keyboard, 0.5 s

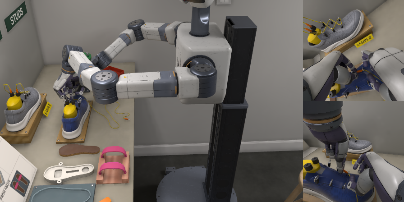R -382 773 1246, -18 76 -63, -98 -17 7, 8, tips 17 31 106, 18 63 108, 6 44 74, -10 40 66, -21 39 59. L -387 763 1207, 29 96 -1, 94 -28 21, 0, tips 15 -40 124, 16 -55 125, 6 -44 67, -10 -41 61, -21 -40 55. Base. Camera 870, -1 54 84, 100 1 0

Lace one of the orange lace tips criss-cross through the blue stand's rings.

R> d15 r22 s9 i10 e6 j7 L> d13 r22 s5 i2 e7 j11 middle 0 0 1 ring 0 -1 -2
